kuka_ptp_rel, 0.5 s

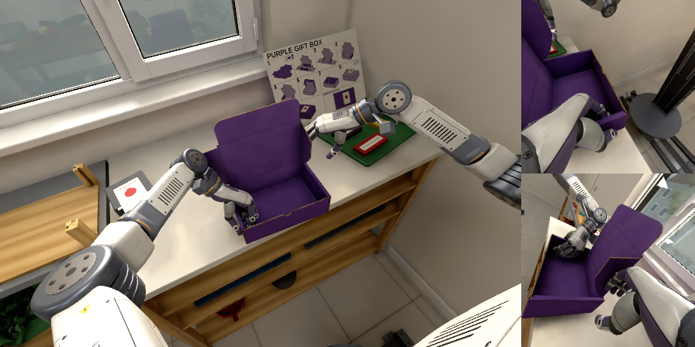R joints 33 38 -25 104 72 -67 -22, 562 -152 982, 13 24 -96, 57 78 27, 49, tips 15 14 125, 20 78 126, 4 79 125, -12 80 121, -28 82 109. L joints 68 27 -84 63 115 -87 -56, 500 122 875, -47 17 -86, 15 98 11, 4, tips 17 -37 123, 20 -55 125, 4 -56 123, -12 -56 119, -27 -56 109. Torso joints 735. Base. Camera 157 179 1440, 65 -24 -72, -43 -90 -9

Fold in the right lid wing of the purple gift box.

R: PTP_REL {A1 -2.68, A2 -3.29, A3 -1.77, A4 8.35, A5 -19.20, A6 1.15, A7 19.42}
R: GRIP(51.9)
R: SET_index({index_x 0.9, index_y 0.8, index_z -1.0})
L: PTP_REL {A1 0.01, A2 -0.06, A3 -0.01, A4 -0.05, A5 -0.01, A6 0.00, A7 0.03}
L: GRIP(0.0)
L: SET_index({index_x -0.1, index_y 0.9, index_z -1.1})
